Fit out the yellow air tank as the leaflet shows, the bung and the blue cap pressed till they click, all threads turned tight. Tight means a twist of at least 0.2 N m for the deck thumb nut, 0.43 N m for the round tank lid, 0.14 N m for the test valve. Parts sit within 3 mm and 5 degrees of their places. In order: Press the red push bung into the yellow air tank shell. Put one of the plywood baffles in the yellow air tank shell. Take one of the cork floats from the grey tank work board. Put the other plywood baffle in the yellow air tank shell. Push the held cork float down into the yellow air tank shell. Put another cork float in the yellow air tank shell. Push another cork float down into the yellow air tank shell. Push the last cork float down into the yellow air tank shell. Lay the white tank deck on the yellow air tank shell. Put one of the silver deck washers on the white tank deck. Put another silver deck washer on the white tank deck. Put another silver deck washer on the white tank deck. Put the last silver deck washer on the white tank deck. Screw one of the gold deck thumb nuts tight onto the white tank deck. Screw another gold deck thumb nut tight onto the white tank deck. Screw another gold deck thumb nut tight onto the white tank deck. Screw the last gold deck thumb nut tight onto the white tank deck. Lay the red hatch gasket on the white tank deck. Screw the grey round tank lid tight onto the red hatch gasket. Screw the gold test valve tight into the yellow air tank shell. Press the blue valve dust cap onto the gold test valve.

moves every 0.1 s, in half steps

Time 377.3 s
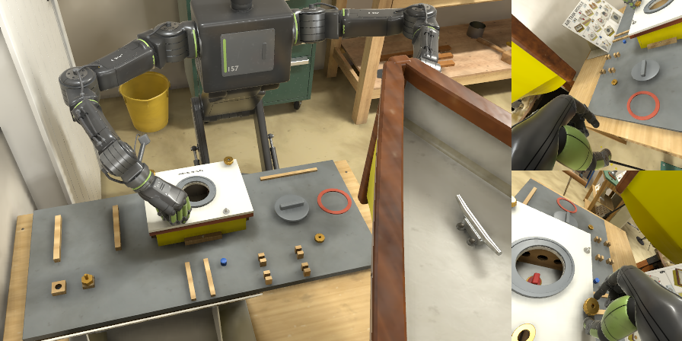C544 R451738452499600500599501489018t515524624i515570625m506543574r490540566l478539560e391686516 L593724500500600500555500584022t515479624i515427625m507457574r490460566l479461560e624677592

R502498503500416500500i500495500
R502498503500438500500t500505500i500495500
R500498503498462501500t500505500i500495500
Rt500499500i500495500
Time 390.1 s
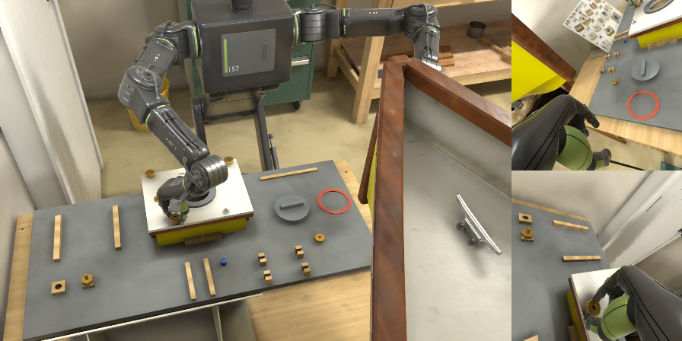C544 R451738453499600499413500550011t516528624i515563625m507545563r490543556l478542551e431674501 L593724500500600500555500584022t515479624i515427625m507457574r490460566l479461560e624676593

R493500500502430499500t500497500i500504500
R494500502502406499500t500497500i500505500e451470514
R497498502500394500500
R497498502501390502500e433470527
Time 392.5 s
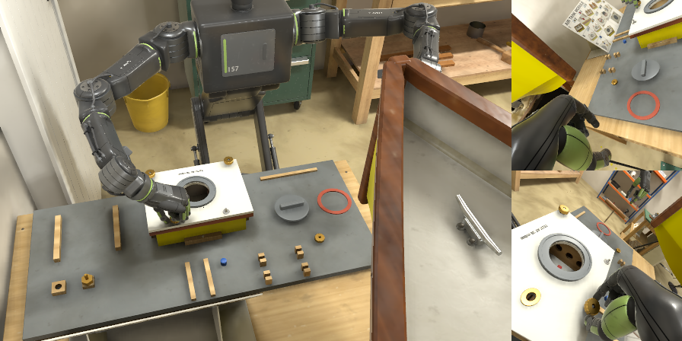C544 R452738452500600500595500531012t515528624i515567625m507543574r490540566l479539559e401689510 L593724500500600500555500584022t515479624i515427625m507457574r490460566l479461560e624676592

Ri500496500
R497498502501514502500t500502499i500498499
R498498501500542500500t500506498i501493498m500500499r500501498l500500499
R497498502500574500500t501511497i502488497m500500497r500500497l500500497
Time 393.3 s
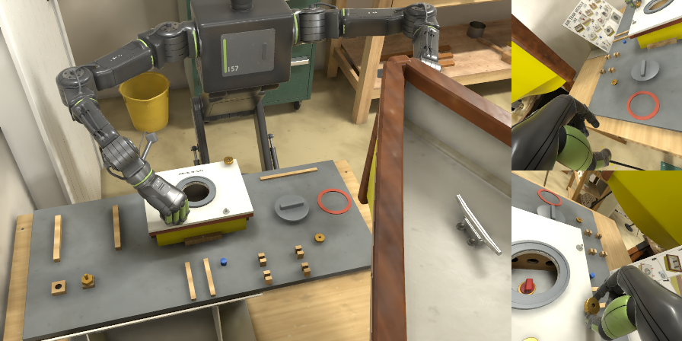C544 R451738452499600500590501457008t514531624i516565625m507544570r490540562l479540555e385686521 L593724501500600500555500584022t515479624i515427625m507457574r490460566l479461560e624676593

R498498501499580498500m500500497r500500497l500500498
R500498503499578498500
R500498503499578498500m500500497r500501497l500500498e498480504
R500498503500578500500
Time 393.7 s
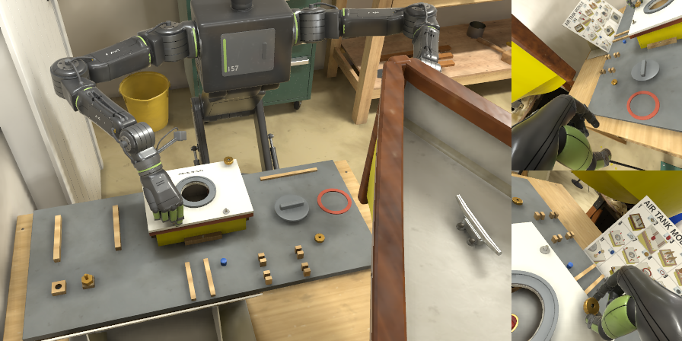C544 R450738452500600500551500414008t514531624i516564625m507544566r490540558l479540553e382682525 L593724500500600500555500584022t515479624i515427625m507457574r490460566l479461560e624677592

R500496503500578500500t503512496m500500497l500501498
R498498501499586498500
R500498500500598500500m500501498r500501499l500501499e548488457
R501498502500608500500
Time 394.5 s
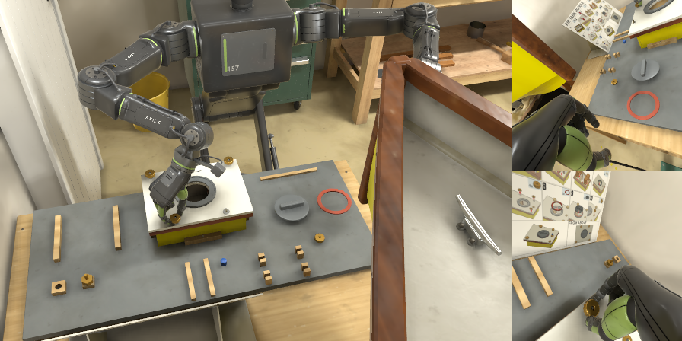C544 R451738453500600499419500441010t513528624i515561625m507545563r490543556l478542551e406679508 L593724501500600500555500584022t515479624i515427625m507457574r490460566l479461560e624676592

R500498500503610500500e594478467
R498500501503612500500e597466474
R497498500500610500500e594466481
R498498497500600500500e577490488
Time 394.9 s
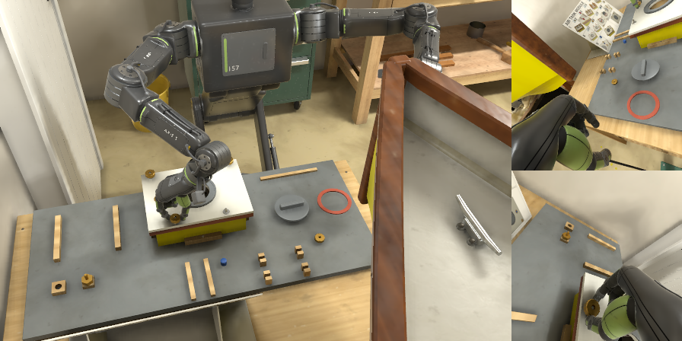C544 R451738454500600499402500518010t513529625i516562625m507545563r490543556l478542551e425673502 L593724501500600500554500584022t515479624i515427625m507457574r490460566l479461560e624676592

R496498498499582498500
R494498499499552498500e531512493
Rt507514496i501490497
R494498499502506499500
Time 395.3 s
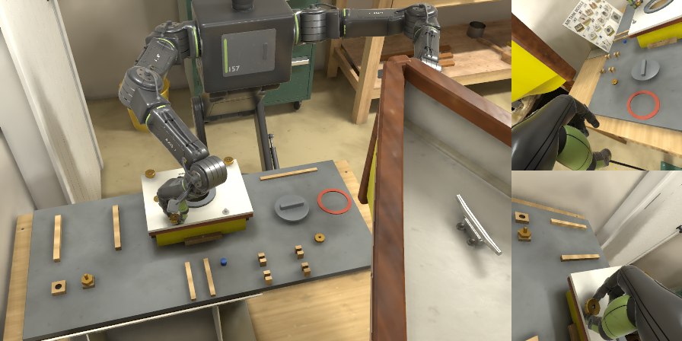C544 R452738454499600499416500555009t513530625i515564625m507545563r490543556l478542551e432675501 L593724500500600500555500584022t515479624i515427625m507457574r490460566l479461560e624677592

hold
hold
R497498502500500500500
hold
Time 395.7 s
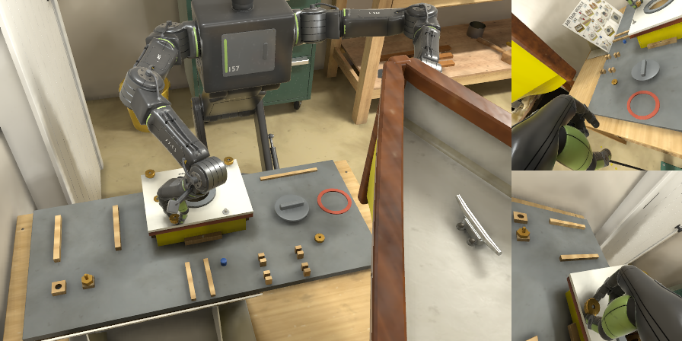C544 R452738454499600499417499555009t514530624i515564625m507545563r490543556l478542551e433675501 L593724500500600500555500584022t515479624i515427625m507457574r490460566l479461560e624677592

R496498501
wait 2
Rt504507498i501494498
Rt500501500i500499500
Rt500498500i500502500
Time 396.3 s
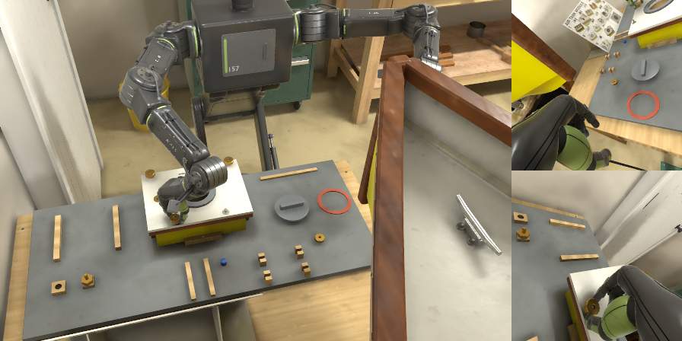C544 R452738454499600499417499555010t514529625i515564625m507545563r490543556l478542551e433675501 L593724500500600500555500584022t515479624i515427625m507457574r490460566l479461560e624677592

Rt500496500i500504500
Rt501492500i500508500m500500502r500499502l500499501
Rt502492499i500506500m500499506r500498504l500498504
Rt501496500m500498507r501497505l501497504
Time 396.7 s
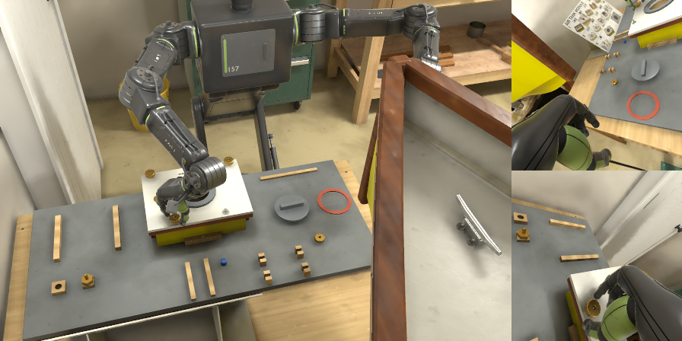C544 R451738453499600499417499556021t515522624i515571625m507544565r490542558l478540552e433675501 L593724500500600500555500584022t515479624i515427625m507457574r490460566l479461560e624677592

Rm499499507r500499506l501499505
Rt500501500m499500505
Rm500501504r500501503l500501503
Rr500500502l500500502
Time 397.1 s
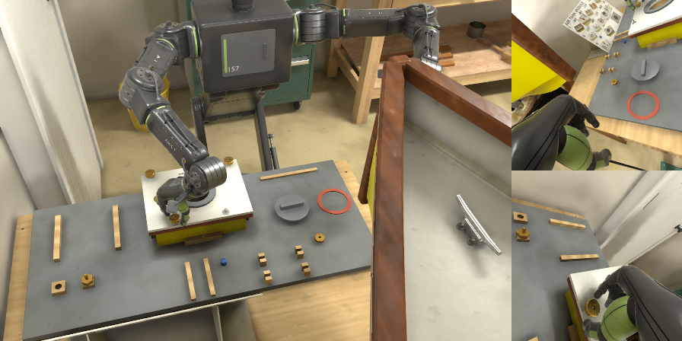C544 R451738454499600500417499556022t515521624i515572625m506543573r490541564l478540558e433675501 L593724500500600500555500584022t515479624i515427625m507457574r490460566l479461560e624677593

hold
Rr500499501
R497498502499490498500t500502500i500498500r500499501l501500501
R494498499499470498500t500506499i500494499m500500499r500500499l501500500
R493498497500446500500t500501500i500499500m499500500r500500501
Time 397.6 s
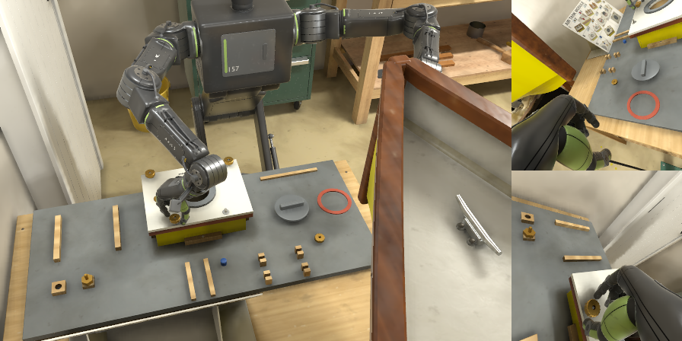C544 R451738453500600499412500547019t515524624i515570625m507544574r490540565l479539559e431674501 L593724500500600500555500584022t515479624i515427625m507457574r490460566l479461560e624677593

R494498499501420502500t500505499i500495499m500500499r500500499
R496498501500402500500t500500501i500499500m500500501r500500501e447466518
R497498502500392500500t500505499i500495499m500500499r500500499l500500499
R494498502500390500500t500498501i500503501m500500501r500500501l500500501
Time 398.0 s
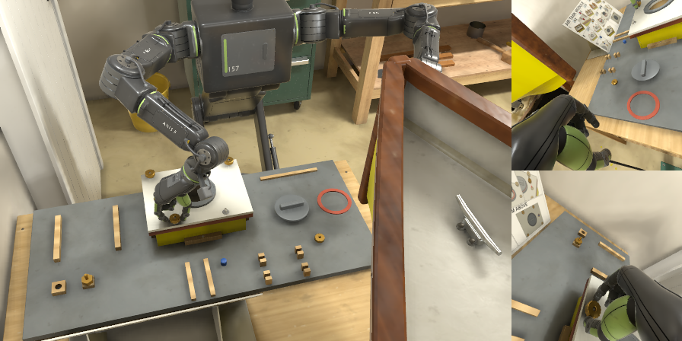C544 R451738453500600500402500480015t515526624i515567625m506544573r490540565l479539559e419667505 L593724500500600500555500584022t515479624i515427625m507457574r490460566l479461560e624677593

R496498501500388500500l500500501e422480535
R496500501500388500500t499497501
R498498501500390500500t499499500e406522543
R499498498500390500500
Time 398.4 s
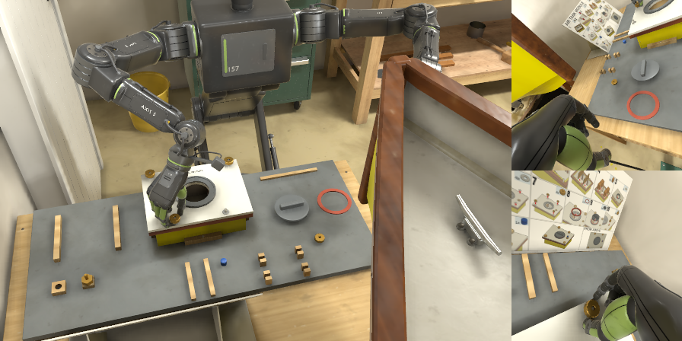C544 R451738453500600500450500413019t515523625i515570626m507544574r490540566l479539560e400667513 L593724500500600500555500584022t515479624i515427625m507457574r490460566l479461560e624677592

R499498498500392500500
R497498500500400500500t500501500e437518546
R497498500499412498500
R500498500499422498500
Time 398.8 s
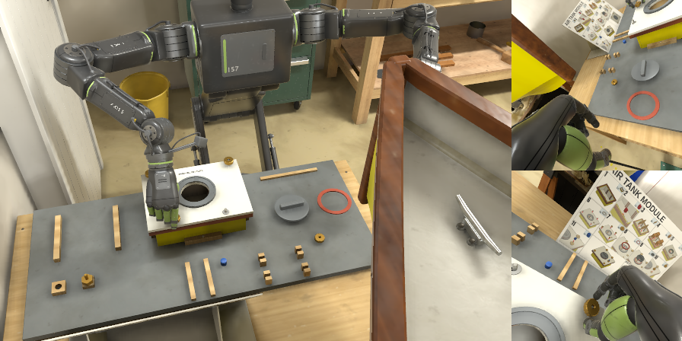C544 R451738453499600500523500403019t515523625i515570626m507544574r490540566l479539560e386671522 L593724500500600500555500584022t515479624i515427625m507457574r490460566l479461560e624677592

R500498500500428500500
R499498498502430499500
R499498498502432499500e497534495
R500498500499430498500e500546490
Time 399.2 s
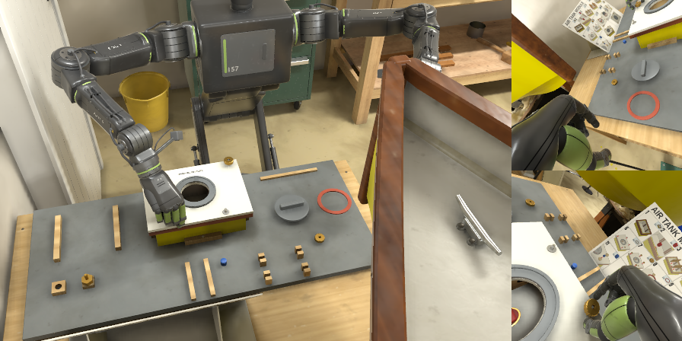C544 R451738452499600500569501428018t515524625i515570626m507544574r490540566l479539560e384676524 L593724500500600500554500584022t515479624i515427625m507457574r490460566l479461560e624677592

R498498501500426500500e509552484
R501498502500420500500
R502498503500414500500e540538460
R502498503498404501500
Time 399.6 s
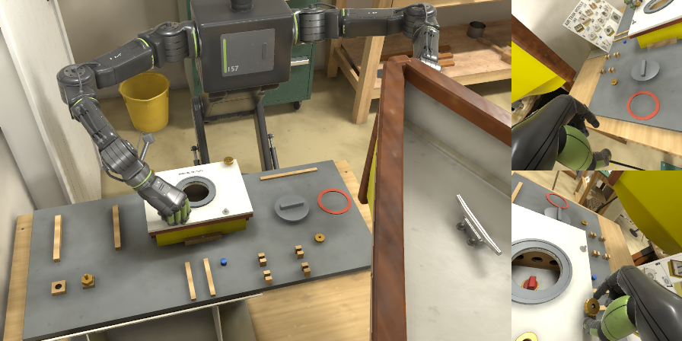C544 R451738452499600500598501478018t515524625i515570626m507544574r490540566l479539560e389686518 L593724500500600500555500584022t515479624i515427625m507457574r490460566l479461560e624676592

R502500503500406500500t500507500i500495500
R501498502500424500500
R500496503500448500500t500506500i500494500
R500498503498470501500t500501500i500494500
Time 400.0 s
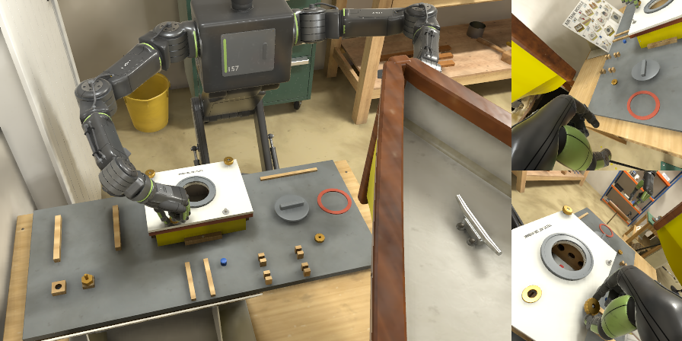C544 R451738452500600500594500534011t515529625i515566626m507544574r490540566l479539560e401689509 L593724500500600500555500584022t515479624i515427625m507457574r490460566l479461560e624676592

R500498503498496501500t500504499i500497499e508492494 Le499498498
R498498501501526502500t500510497i501493498m500500498r500500498l500500498
R496498501501556502500t501516495i502490496m500500497r500500497
R496498501500584500500i502488496m500500497r500500497l501500497
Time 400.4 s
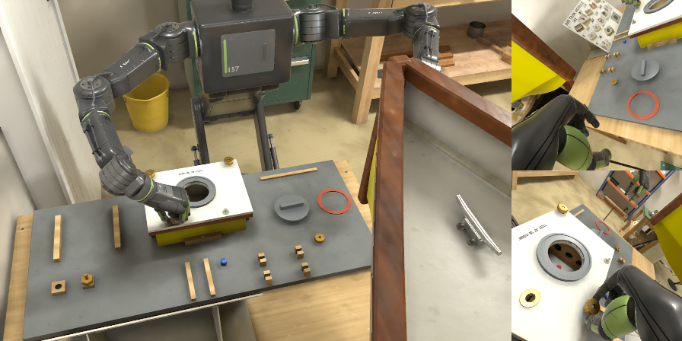C544 R451738452499600500598501518009t514530625i516565625m507544572r490540564l478539558e398688512 L593724500500600500555500584022t515479624i515427625m507457574r490460566l479461560e624676593

R497496502499598498500m500500497r500500497e427486556
R498496501499594498500m500500497r500500497l501501497e442472550
R498496501497584500500m500500497r500500497
R500496500497580500500t503513496m500500497r500500497l500500498
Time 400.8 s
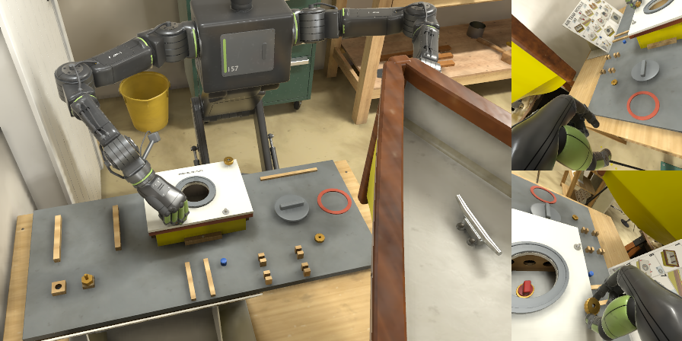C544 R451738452499600500588501452009t514531624i516565625m507544569r490540561l479540555e385684522 L593724500500600500555500584022t515479624i515427625m507457574r490460566l479461560e624676593

R500496500499576498500m500500497r500501497l500500498
R498496501499574498500
R500498503499574498500m500500497r500501498l500501498e503476500
R501498502499574498500
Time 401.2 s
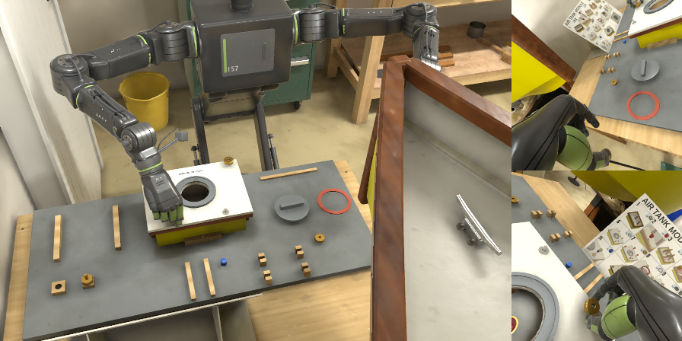C544 R451739453500600500549500413009t515530624i516564625m507544565r490541558l479540553e383680524 L593724500500600500555500584022t515479624i515427625m507457574r490460566l479461560e624676592

R500496500500576500500
R497496500500588500500m500501498r499501499l500501499
R497498500500602500500e556480454
R497498500500608500500
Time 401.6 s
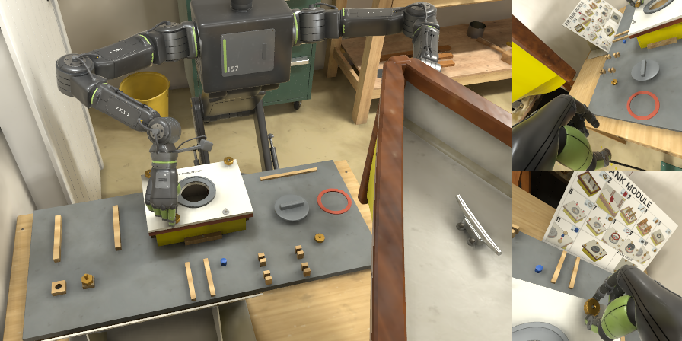C544 R451739453501600500487500401010t514529624i516563625m507545563r490542556l478542551e389677518 L593724500500600500555500584022t515479624i515427625m507457574r490460566l479461560e624676592

R497496500500612500500
R498496501501610502500t504515496i501491497r500501499
R498498501501610502500e592498450
R498498501501612502500
